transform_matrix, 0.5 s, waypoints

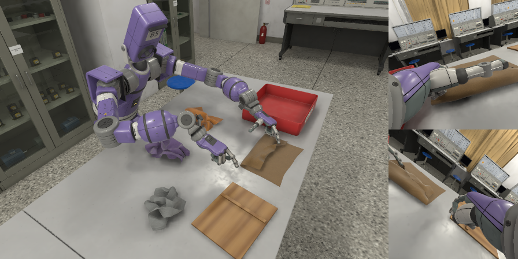R 694 -216 862, 18 0 -98, 98 1 18, 0, tips 33 78 95, 29 110 121, 5 41 64, -10 38 59. L 779 86 807, 20 -38 -91, -98 -1 -21, 51, tips 118 -9 61, 29 -109 121, 6 -41 64, -10 -38 58. Base. Camera 1009 -853 1543, -45 67 -59, 84 54 -4
right matrix: -0.011 0.984 0.176 0.694 1.000 0.011 0.001 -0.216 0.000 0.176 -0.984 0.862; gripper: 0.000; thumb: 0.033 0.078 0.095; index: 0.029 0.110 0.121; middle: 0.005 0.041 0.064; ring: -0.010 0.038 0.059
left matrix: -0.069 -0.978 0.197 0.779 -0.927 -0.011 -0.375 0.086 0.369 -0.209 -0.906 0.807; gripper: 0.051; thumb: 0.118 -0.009 0.061; index: 0.029 -0.109 0.121; middle: 0.006 -0.041 0.064; ring: -0.010 -0.038 0.058
base: 0.000 0.000 0.000

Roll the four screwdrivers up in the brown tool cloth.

right matrix: -0.011 0.984 0.176 0.694 1.000 0.011 0.002 -0.216 0.000 0.176 -0.984 0.863
left matrix: -0.068 -0.978 0.198 0.779 -0.927 -0.011 -0.375 0.069 0.369 -0.209 -0.906 0.798; thumb: 0.117 -0.008 0.062; index: 0.029 -0.110 0.121; middle: 0.005 -0.041 0.064
